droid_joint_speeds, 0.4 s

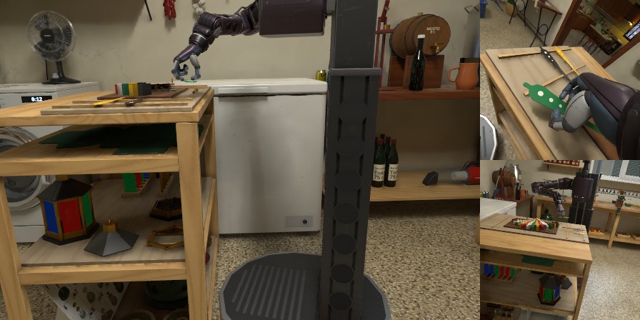R joints 69 58 -91 136 49 -52 51, 370 -68 895, -11 14 -99, 78 63 0, 12, tips 14 21 91, 14 55 92, 6 36 59, -8 34 52, -18 33 47. Torso joints 654. Base. Camera -64 952 944, 25 -93 -27, -97 -25 -2

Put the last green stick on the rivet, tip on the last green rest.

[0.06, 0.01, 0.07, 0.01, 0.05, -0.09, 0.12, 0.89, 0.000, 0.000, 0.000, 0.000, 0.000, 0.000, 0.000, 0.000, 0.000, 0.000, 0.000, 0.000, 0.000, 0.000, 0.000, 0.000, 0.000, 0.000, 0.000]
